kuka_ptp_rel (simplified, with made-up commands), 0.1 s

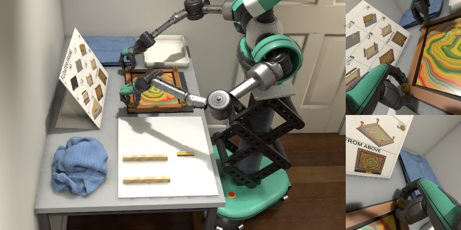R joints 80 41 -87 85 40 -80 92, 615 -246 49, 0 0 -100, 75 -66 0, 31, tips 15 24 125, 23 70 126, 7 70 125, -10 39 65, -22 39 59. L joints 69 28 -68 75 67 -54 -5, 614 49 48, 0 0 -100, -69 72 0, 31, tips 15 -24 124, 24 -70 126, 6 -70 125, -10 -40 65, -21 -39 58. Torso joints 236. Base. Camera 716 1655 1300, -14 -76 -63, -99 13 7

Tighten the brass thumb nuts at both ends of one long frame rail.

R: PTP_REL {A1 -0.27, A2 2.95, A3 0.12, A4 1.55, A5 1.78, A6 6.98, A7 -9.41}
R: GRIP(31.0)
R: SET_ring({ring_x 0.0, ring_y 1.0, ring_z 0.7})
L: PTP_REL {A1 -0.56, A2 -0.70, A3 -0.32, A4 2.44, A5 -8.96, A6 -3.73, A7 14.70}
L: GRIP(31.3)
